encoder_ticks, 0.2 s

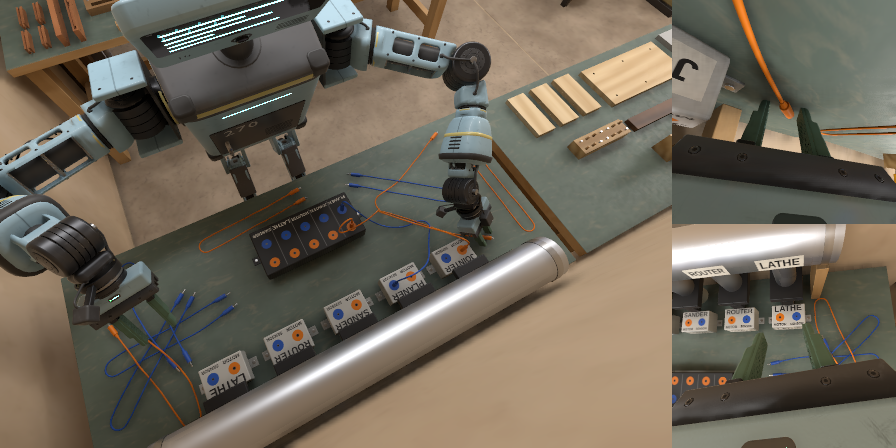R joints 124 74 -79 118 -100 75 -144, 528 -355 290, 61 10 -78, 16 -99 0, 46. L joints 115 57 -119 90 40 -53 -87, 621 473 16, 56 37 -74, -54 84 1, 36. Torso joints 423. Base. Camera 725 -95 935, -34 19 -92, 45 89 2
3461,2895,1150,3389,907,2899,407,46,3354,2695,693,3067,2507,1444,1061,36,423,0,0,2048

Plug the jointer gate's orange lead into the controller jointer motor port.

3461,2894,1149,3388,906,2899,407,46,3350,2691,694,3063,2507,1442,1067,34,423,0,0,2048
